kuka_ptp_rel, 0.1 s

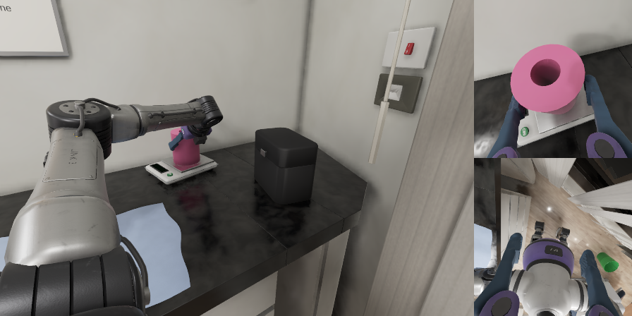R joints 151 -6 -111 62 -26 101 -118, 372 62 346, 0 0 -100, 0 -100 0, 100. L joints -15 103 7 72 54 -76 84, 387 850 112, -1 77 -64, 100 2 1, 100. Torso joints 160. Camera 90 78 387, 50 78 -38, 84 -54 0

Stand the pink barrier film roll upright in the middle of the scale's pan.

L: PTP_REL {A1 0.79, A2 -0.26, A3 -0.35, A4 0.64, A5 -0.40, A6 -0.52, A7 0.17}
